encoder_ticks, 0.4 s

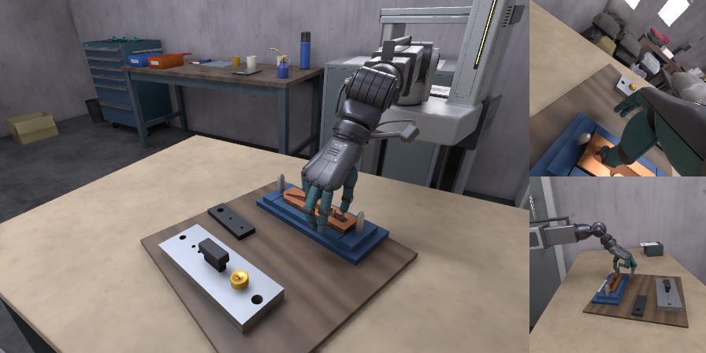R joints -20 93 107 -13 -59 23, 709 218 80, -1 0 -100, 100 1 -1, 64, tips 15 8 122, 24 86 123, 6 86 123, -8 31 78, -18 32 70. Torso joints 693. Base. Camera 1094 479 407, -58 -66 -48, -74 67 -3
1821,3102,107,1898,1381,2310,64,15,8,122,24,86,123,6,86,123,-8,31,78,-18,32,70,693,0,0,2048

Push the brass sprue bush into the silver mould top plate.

1820,3099,104,1893,1391,2313,63,15,8,123,24,87,123,6,87,123,-8,31,78,-17,33,70,710,0,0,2048
